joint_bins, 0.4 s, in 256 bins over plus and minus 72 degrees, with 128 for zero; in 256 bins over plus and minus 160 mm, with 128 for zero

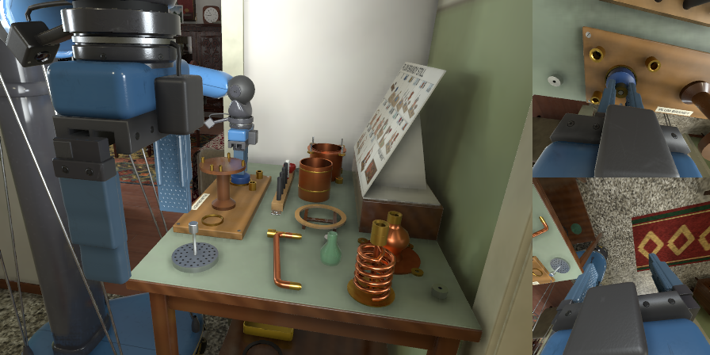R joints 39 27 80 0 -108 -39, 478 -541 1042, 0 0 -100, 0 -100 0, 94. L joints -10 -8 90 0 -82 9, 369 166 840, 0 0 -100, -1 -100 0, 22. Torso joints 845. Base. Camera 613 -764 1176, -17 92 -35, 98 19 2

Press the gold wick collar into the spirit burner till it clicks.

128 128 128 128 128 128 255 128 128 128 128 128 128 93 128 128 128 128
